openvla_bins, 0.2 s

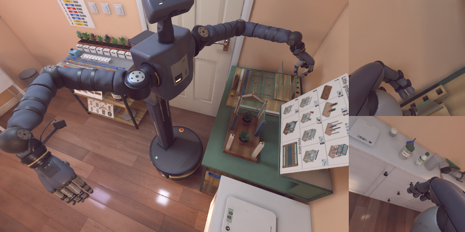R -326 223 564, 8 61 79, 77 46 -43, 96, tips 15 -12 123, 21 106 124, 4 106 125, -13 107 122, -28 104 102. L 754 -253 987, 10 67 73, -92 -21 32, 20, tips 15 -29 124, 24 -64 126, 6 -64 125, -10 -40 66, -22 -39 59. Base. Camera 913, -8 -61 -79

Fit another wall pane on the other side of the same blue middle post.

128 128 128 128 128 128 255 128 128 128 128 128 128 128 128 128 128 128 128 128 128 128 150 124 152 128 128 128 53 128 128 128 128 128 128 128 128 128 128 128 128 128 128 128 128 128 128
